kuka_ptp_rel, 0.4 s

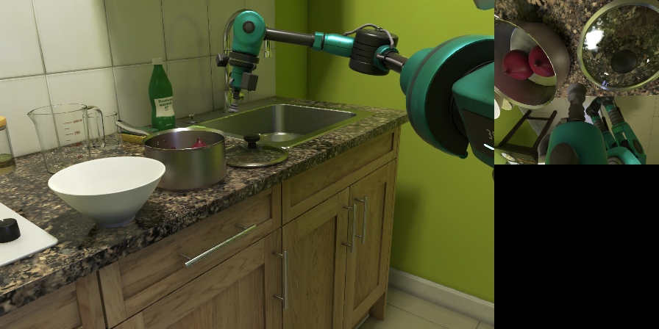R joints 0 100 33 76 -76 87 37, 424 -483 130, 24 8 -97, -69 -69 -23, 40. Torso joints 406. Camera 445 479 323, -5 -95 -32, -100 6 -3

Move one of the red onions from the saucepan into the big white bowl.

PTP_REL {A1 -8.64, A2 4.66, A3 1.04, A4 5.63, A5 8.46, A6 -22.47, A7 5.69}
